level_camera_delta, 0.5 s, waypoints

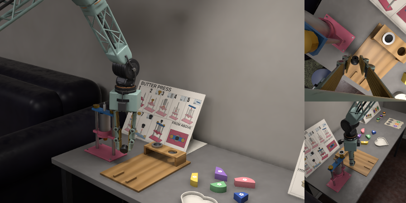R -110 666 1537, -2 100 -2, 98 2 -19, 34. Camera 1539, 0 29 96, 100 -1 0

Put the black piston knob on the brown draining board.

R535525503449501508466
